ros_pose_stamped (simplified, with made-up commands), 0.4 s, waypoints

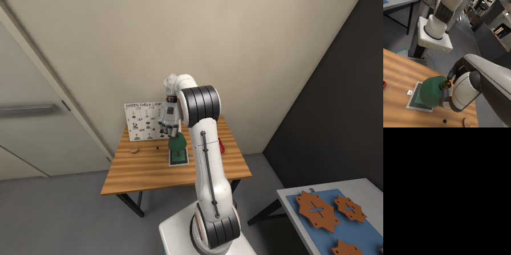R 527 -61 241, 1 2 -100, -82 57 0, 18, tips 24 39 155, 24 94 157, 9 61 104, -14 57 89, -30 55 81. Camera 14 115 797, 64 -36 -68, -49 -87 0
pose: {position: {x: 0.5271, y: -0.0605, z: 0.2411}, orientation: {x: -0.462, y: 0.887, z: 0.006, w: 0.007}}
gripper: {position: 0.0178}
thumb: {thumb_x: 0.0245, thumb_y: 0.0388, thumb_z: 0.1549}
index: {index_x: 0.0244, index_y: 0.0944, index_z: 0.1565}
middle: {middle_x: 0.0089, middle_y: 0.0613, middle_z: 0.1038}
ring: {ring_x: -0.0139, ring_y: 0.0568, ring_z: 0.0892}
little: {little_x: -0.0303, little_y: 0.0548, little_z: 0.0808}

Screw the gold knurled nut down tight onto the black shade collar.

pose: {position: {x: 0.5237, y: -0.0598, z: 0.2396}, orientation: {x: -0.734, y: 0.679, z: 0.004, w: 0.007}}
gripper: {position: 0.0188}
thumb: {thumb_x: 0.0245, thumb_y: 0.0383, thumb_z: 0.1551}
index: {index_x: 0.0244, index_y: 0.0947, index_z: 0.1565}
middle: {middle_x: 0.0089, middle_y: 0.0622, middle_z: 0.1053}
ring: {ring_x: -0.0139, ring_y: 0.0571, ring_z: 0.0936}
little: {little_x: -0.0303, little_y: 0.0547, little_z: 0.0835}
